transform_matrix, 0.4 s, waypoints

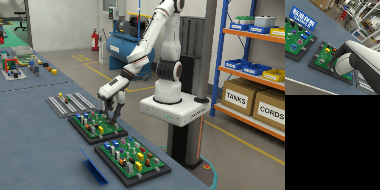R 531 26 52, 2 0 -100, 92 -39 2, 0, tips 21 54 175, 23 79 178, 9 62 97, -14 58 87, -31 57 78. Base. Camera 1355 882 605, -72 -60 -35, -64 76 3
matrix: 0.386 0.922 0.018 0.531 0.922 -0.387 0.005 0.026 0.011 0.015 -1.000 0.052; gripper: 0.000; thumb: 0.021 0.054 0.175; index: 0.023 0.079 0.178; middle: 0.009 0.062 0.097; ring: -0.014 0.058 0.087; little: -0.031 0.057 0.078
base: 0.000 0.000 0.000

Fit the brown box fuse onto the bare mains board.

matrix: 0.386 0.922 0.018 0.531 0.922 -0.386 0.005 0.019 0.012 0.015 -1.000 0.066; gripper: 0.004; thumb: 0.021 0.046 0.175; index: 0.022 0.087 0.178; middle: 0.009 0.062 0.099; ring: -0.014 0.058 0.089; little: -0.031 0.057 0.080
